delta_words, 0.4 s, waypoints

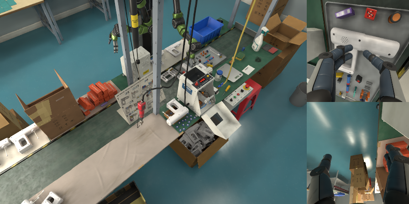R -391 1257 1548, -26 95 -17, 53 0 -85, 126, tips 0 -75 146, 12 74 147, -12 74 147. L 374 1435 1491, 16 96 -21, -67 26 70, 24, tips 0 21 146, 12 -20 147, -12 -20 147. Base. Camera 2251, 0 81 58, 100 0 0

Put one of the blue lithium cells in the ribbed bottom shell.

R tipaway 0t500500500i500500500m500500500 L right 141 down 5 away 85 tipaway 1 cw 2 tipright 2 close 1t500500500i500500500m500500500 B500500500
